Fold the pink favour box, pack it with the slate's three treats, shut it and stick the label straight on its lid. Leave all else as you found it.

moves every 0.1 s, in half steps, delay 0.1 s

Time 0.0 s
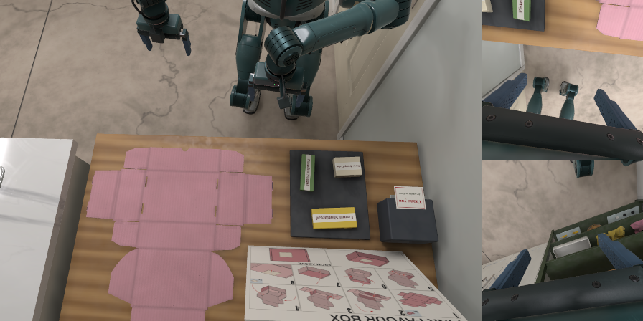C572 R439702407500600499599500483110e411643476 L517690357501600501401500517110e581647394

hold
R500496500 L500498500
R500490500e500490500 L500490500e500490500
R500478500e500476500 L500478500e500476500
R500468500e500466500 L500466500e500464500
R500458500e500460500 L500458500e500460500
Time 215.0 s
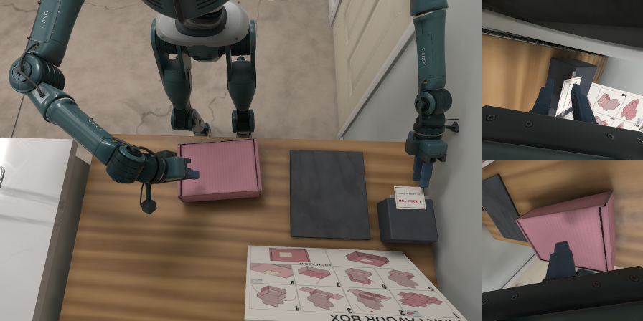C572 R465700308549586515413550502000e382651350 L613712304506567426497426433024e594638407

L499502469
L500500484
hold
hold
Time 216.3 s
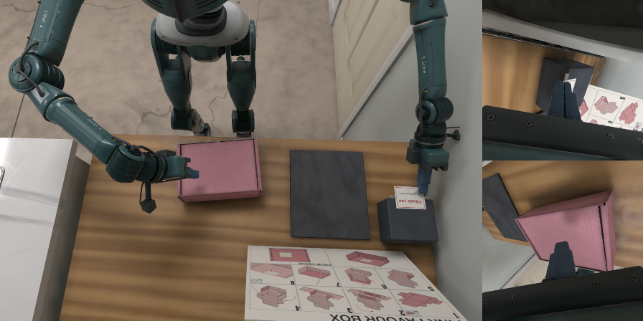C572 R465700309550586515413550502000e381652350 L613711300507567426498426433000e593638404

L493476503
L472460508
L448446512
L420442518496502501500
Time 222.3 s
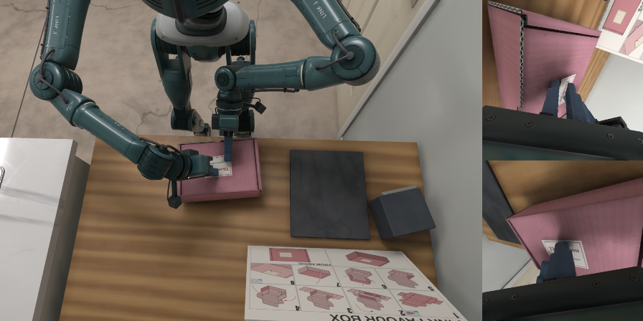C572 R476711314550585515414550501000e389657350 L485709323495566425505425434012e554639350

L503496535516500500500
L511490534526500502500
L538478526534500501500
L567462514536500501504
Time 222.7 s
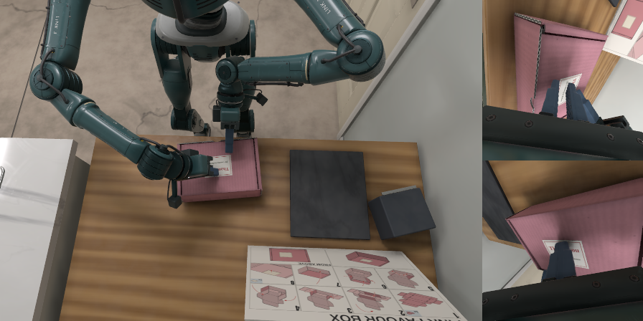C572 R476711313550585515414550501000e389657350 L488707330495578437505437422013e560634354

L586456507530502503500e608440589
L595458502524502504507e609456608
L601462499517502505500e599478622
L602464497511502506506e591502633
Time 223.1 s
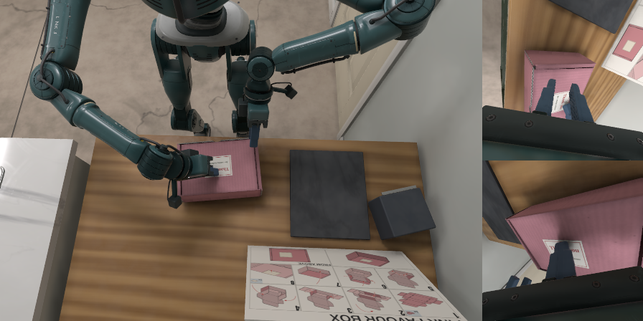C572 R476711313550585515414550501000e389657350 L508698332491587452506453412024e581625376

L601466499509504507500e572520636
L593470498507504507500e552538623
L559482499506502503500
L524496500
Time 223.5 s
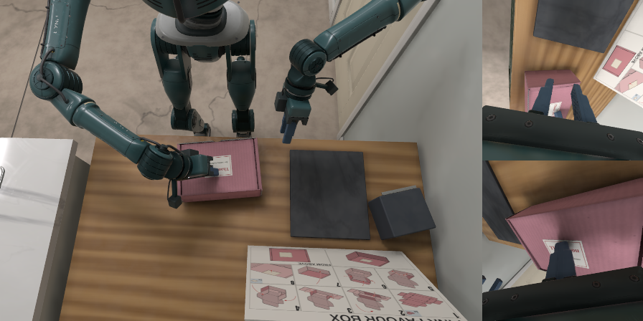C572 R476711313550585515413550501000e389657350 L525692332485589457506457410030e592631400

L503500496
hold
L500502500500500500500
hold
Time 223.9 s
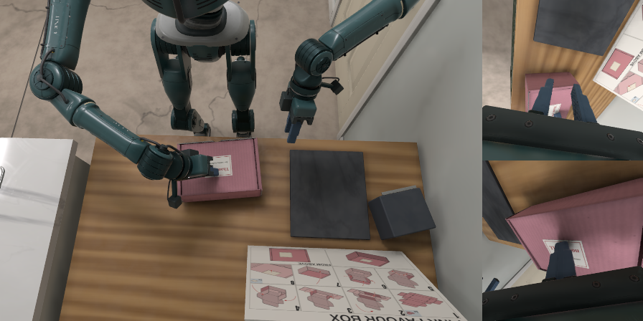C572 R476711313550585515414550501000e389657350 L525691332486589457506458410030e592631400

R500502500
R501488504 L500500498
R508480515
R516482529
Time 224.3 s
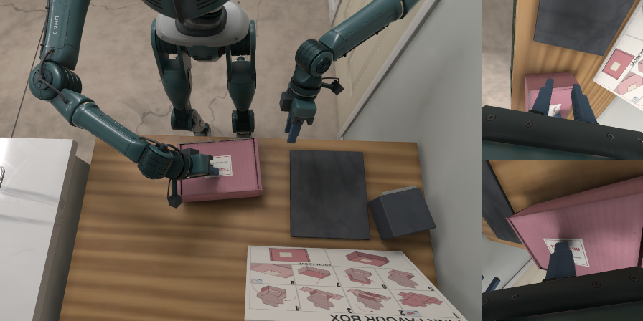C572 R477708316549586515413550501000e389656350 L525692332486589457506458410030e592631400

R518498531
R513512520
R507520509
R503522505
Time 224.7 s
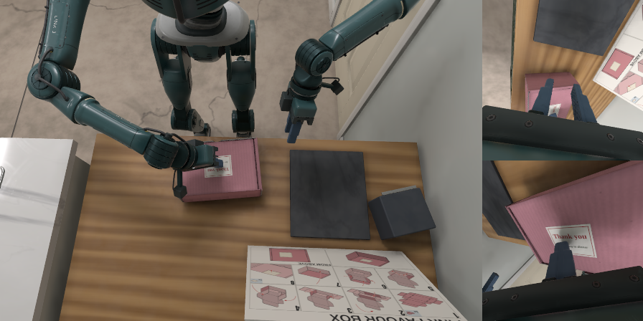C572 R480710319549586515413550501000e389657350 L525691332486589457506458410030e592631400

R502518502
hold
R500512502502500502500
hold
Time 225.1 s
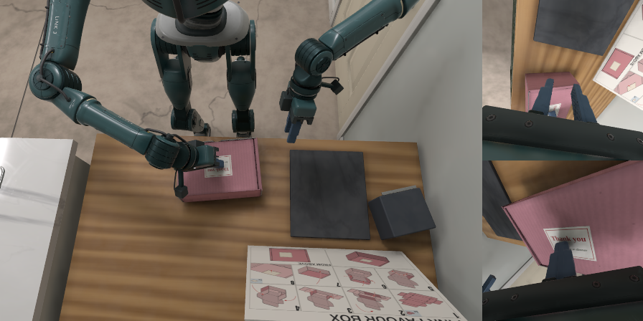C572 R480711319550586515413550501000e389658350 L525691332486589457506458410030e592631400

hold
R493490503500498502500
R483472504498496502507
R465462503491490503500
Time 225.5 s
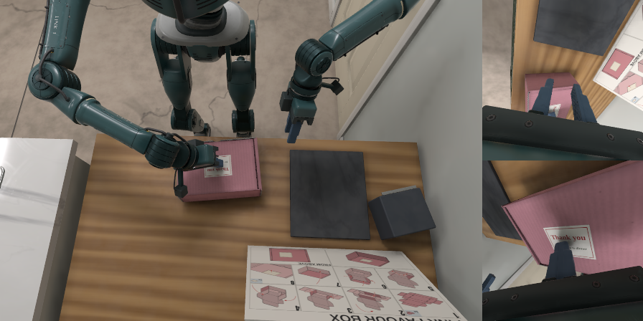C572 R478709320549586515413549499002e387656350 L525692332486589457506458410030e592631400

R445462506487484504510
R422464506481480507500
R408464506477476507506
R401464509474472508500
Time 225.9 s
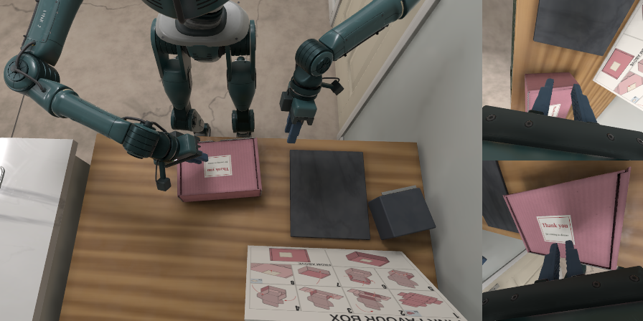C572 R463701320544590509412545481018e374650353 L525691332485589457506458410030e592631400

R401464509474472508506
R401466509474472508500
R400466507474472508507
R399466509474472508500
